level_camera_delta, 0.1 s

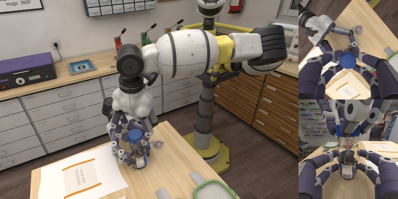R -94 662 595, 49 21 -85, -86 0 -50, 69, tips 30 -47 234, 29 47 234, -29 49 234, -29 -48 234. L -91 542 591, -5 100 8, 94 8 -33, 33, tips 30 28 234, 29 -31 234, -29 -30 234, -29 29 234. Camera 729, -3 53 85, 100 6 0

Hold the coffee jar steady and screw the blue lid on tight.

R500500500500500500485t500527492i500460488m500460488r500539488 L500504502494500496485t499475490i500537485m500536485r500466486
